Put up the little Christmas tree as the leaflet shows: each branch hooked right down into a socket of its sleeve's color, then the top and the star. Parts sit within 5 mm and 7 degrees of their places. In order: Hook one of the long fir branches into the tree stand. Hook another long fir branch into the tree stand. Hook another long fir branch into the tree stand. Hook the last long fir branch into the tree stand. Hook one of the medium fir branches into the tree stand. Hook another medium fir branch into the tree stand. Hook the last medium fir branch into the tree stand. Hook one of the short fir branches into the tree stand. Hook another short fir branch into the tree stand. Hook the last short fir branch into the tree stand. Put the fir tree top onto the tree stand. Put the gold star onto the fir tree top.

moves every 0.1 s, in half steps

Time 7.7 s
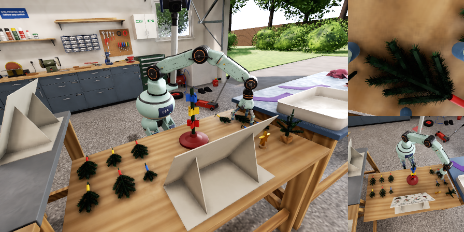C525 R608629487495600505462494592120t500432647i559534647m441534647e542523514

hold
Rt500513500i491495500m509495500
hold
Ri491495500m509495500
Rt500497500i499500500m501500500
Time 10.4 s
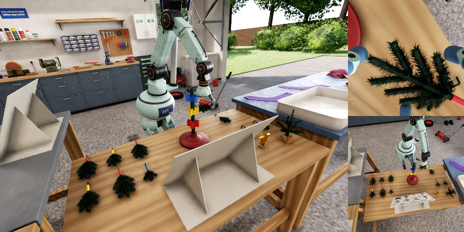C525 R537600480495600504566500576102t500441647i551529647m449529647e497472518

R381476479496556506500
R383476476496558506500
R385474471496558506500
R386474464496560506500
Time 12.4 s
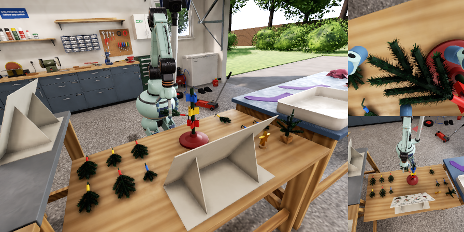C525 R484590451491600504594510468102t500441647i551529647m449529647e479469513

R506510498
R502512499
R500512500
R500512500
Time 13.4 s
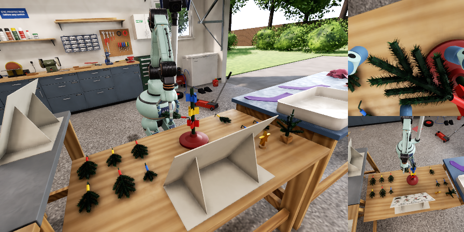C525 R485593451492600503594509468102t500441647i551530647m449529647e480470510

R500510500
R501520502
R500528500499500498500
R498528501498500494500
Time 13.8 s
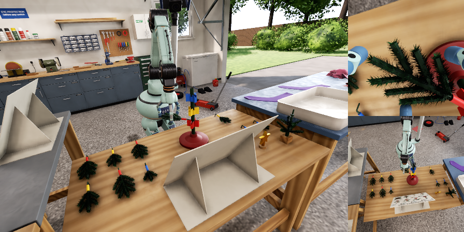C525 R485597451492600503594508468102t500441647i551530647m449529647e480471508

R498516501
R498504501499500498500
hold
hold
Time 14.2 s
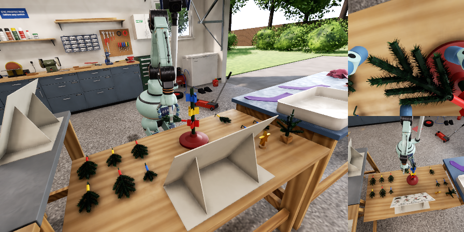C525 R485600451495600502595506468102t500441647i551530647m449529647e480472507

R500502500t500506500i491495500m509495500
Rt500502500i497498500m503498500
Rt500499500i501501500m499501500
R500496500t500497500i503502500m497502500
R500476500t500495500i504502500m496503500
R500454500t500491500i508504500m492505500
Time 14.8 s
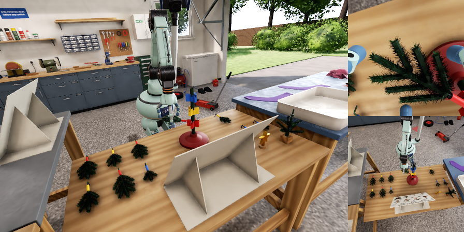C525 R485597451495600503595506468108t500438647i554531647m446531647e479471508

R494444496500506500500i506503500m494503500
R485444489500516500500t500496500
R466458475500530500500
R451474464499544503500
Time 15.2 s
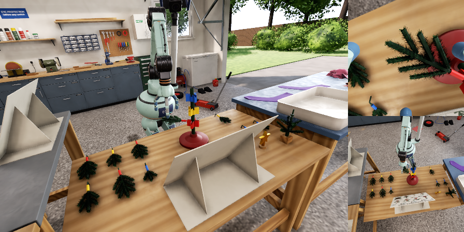C525 R481586448495600503590506456121t500431647i559534647m440534647e477468513

R443484456499554503500
R441488455499558503500
R439490456499558503500
R442490457497554503500
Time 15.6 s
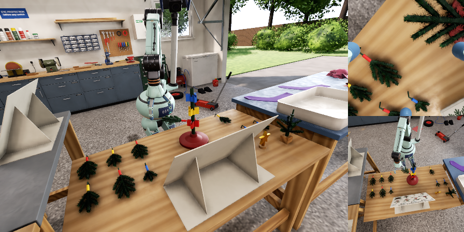C525 R468583439495600504563506423121t500432647i559534647m440534647e473470508

R453492465497542503500
R469494476499530503500
R484498487498516501500
hold
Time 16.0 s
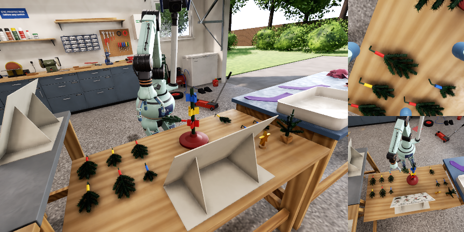C525 R461582433495600504544506410121t500432647i559534647m440534647e470472504

hold
hold
B500499499
B501496498
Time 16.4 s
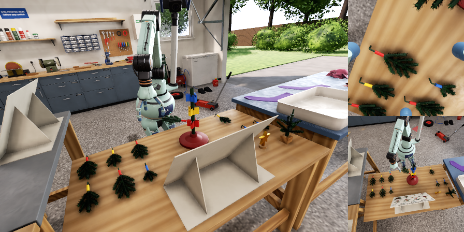C525 R460582433495600504543506410121t500432647i559534647m440534647e470472504

B502491496
R499500498 B503486494
B504482492
B506478490
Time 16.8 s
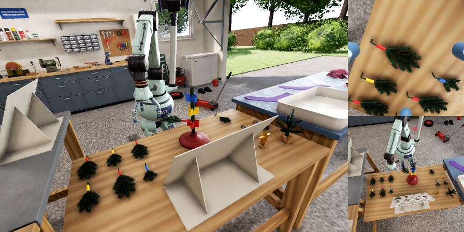C525 R455581429495600504542505409121t500432647i559534647m440534647e466472499

B506475488
B507471486
B507468485
B508466484
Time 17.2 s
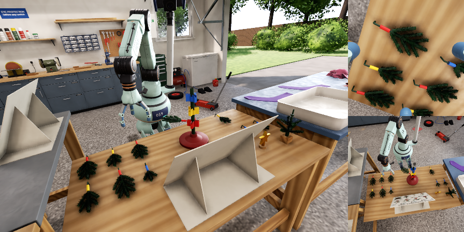C525 R442581419495600504538505408121t500432647i559534647m440534647e456472489

B508465483
B508463482
B508463482
B509463483
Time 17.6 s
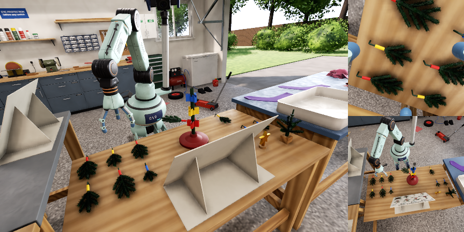C525 R425582408495600504533505406121t500432647i559534647m440534647e443472477

B509464483
B508465483
B507466484
B507469486
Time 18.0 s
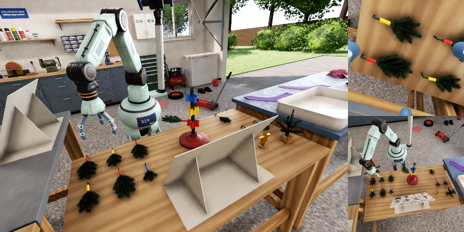C525 R408582397496600504528506404121t500432647i559534647m440534647e429472466

B507472487
B506475488
B505479489
B504483491
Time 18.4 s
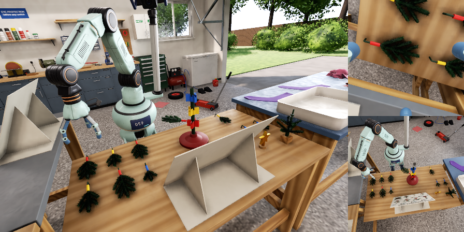C525 R397582391496600505525506403121t500432647i559534647m440534647e419472458

B503487494
B502492497
B501496498
hold
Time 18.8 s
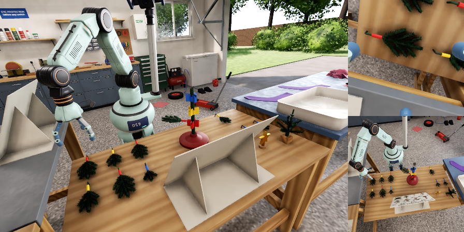C525 R391582388496600505523506403121t500432647i559534647m440534647e415472456

hold
hold
hold
R503516503500512500500
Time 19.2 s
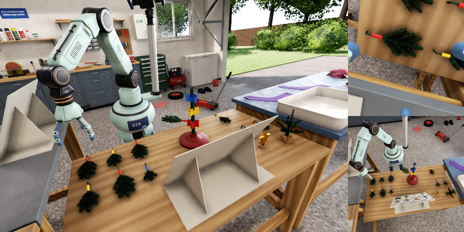C525 R391582388496600505523506403121t500432647i559534647m440534647e415472456

R507536506500528500500
R511558506499542503500
R511574506499552503500
R505582502499556503500
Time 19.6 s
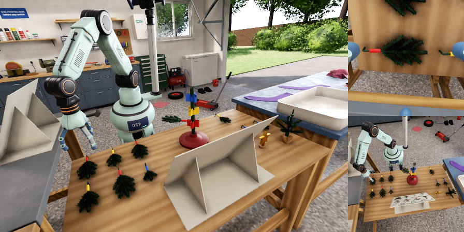C525 R392591389496600505499505400121t500432647i559534647m440534647e415476451

R496586500499560503500
R482586492499558503500
R469582487499550503500
R473570487499534503500
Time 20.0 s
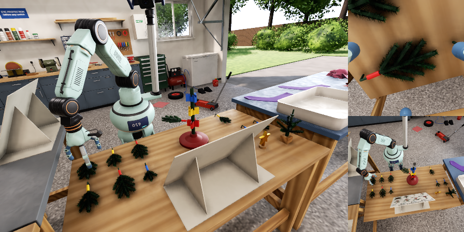C525 R389612388497600507453504412121t500432647i559534647m440534647e411486440

R484552492499518503500
R495528498
hold
R500500500
